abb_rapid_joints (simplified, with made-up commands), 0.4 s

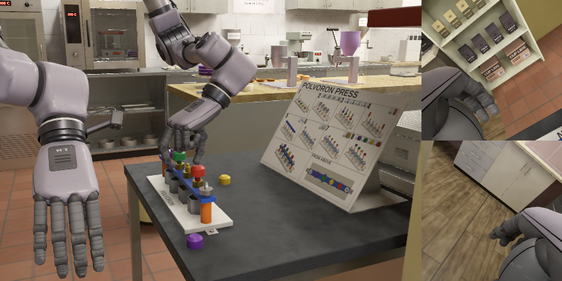R joints 39 -20 31 147 38 -152, 620 59 124, 0 0 -100, 100 0 0, 96, tips 15 -12 123, 26 105 124, 5 106 125, -16 106 122, -40 102 103. L joints -5 24 100 64 -88 -81, 356 284 140, 1 -7 -100, -8 99 -7, 44, tips 15 -17 124, 23 -76 126, 5 -76 125, -11 -40 66, -27 -38 59. Torso joints 725. Base. Camera 1144 37 397, -90 35 -25, 37 93 0
T_ROB_R: MoveAbsJ [39.5,-19.8,30.7,146.7,38.2,-151.8], v10, fine, tool0;
T_ROB_R: g_MoveTo 96.0;
T_ROB_R: Set_thumb [15.0,-12.0,123.1];
T_ROB_R: Set_index [25.9,105.4,124.4];
T_ROB_R: Set_middle [5.0,106.3,125.3];
T_ROB_R: Set_ring [-16.1,106.2,121.7];
T_ROB_R: Set_little [-39.7,102.0,103.2];
T_ROB_L: MoveAbsJ [-4.7,24.1,99.9,64.3,-87.5,-80.6], v10, fine, tool0;
T_ROB_L: g_MoveTo 43.6;
T_ROB_L: Set_thumb [14.7,-17.4,124.3];
T_ROB_L: Set_index [23.1,-76.0,125.6];
T_ROB_L: Set_middle [5.0,-75.9,125.0];
T_ROB_L: Set_ring [-11.3,-39.7,65.7];
T_ROB_L: Set_little [-27.1,-37.9,59.1];
Set_torso [725.1];
Set_base [0.0,0.0,0.0];

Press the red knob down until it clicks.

T_ROB_L: MoveAbsJ [-4.5,24.1,99.0,64.3,-87.4,-81.2], v10, fine, tool0;
T_ROB_L: g_MoveTo 43.7;
T_ROB_L: Set_thumb [14.6,-17.4,124.3];
T_ROB_L: Set_index [23.4,-76.0,125.6];
T_ROB_L: Set_middle [5.0,-76.0,124.9];
T_ROB_L: Set_ring [-11.5,-39.7,65.3];
T_ROB_L: Set_little [-27.2,-37.9,59.2];
Set_base [0.0,0.1,0.0];
